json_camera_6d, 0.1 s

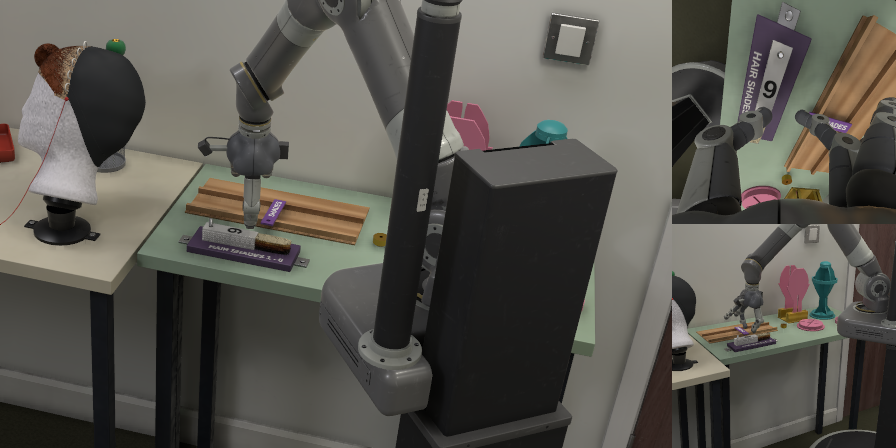R -165 -29 2006, -9 81 57, -6 -58 81, 31, tips 0 -28 176, 30 121 161, 0 26 178, -30 120 161. Base. Camera 1059, 9 -87 -49
{"arm": {"position": [-0.165, -0.029, 2.006], "rotation": [-0.994, -0.037, -0.100, -0.060, -0.580, 0.812], "gripper": 0.031, "thumb": [0.000, -0.028, 0.176], "index": [0.030, 0.121, 0.161], "middle": [0.000, 0.026, 0.178], "ring": [-0.030, 0.120, 0.161]}, "base": [0.000, 0.000, 0.000]}

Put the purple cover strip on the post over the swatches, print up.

{"arm": {"position": [-0.156, -0.040, 2.027], "rotation": [-0.945, 0.086, -0.316, -0.306, -0.575, 0.759], "gripper": 0.031, "thumb": [0.000, -0.028, 0.176], "index": [0.030, 0.124, 0.157], "middle": [0.000, 0.026, 0.178], "ring": [-0.030, 0.126, 0.156]}, "base": [0.000, 0.000, 0.000]}
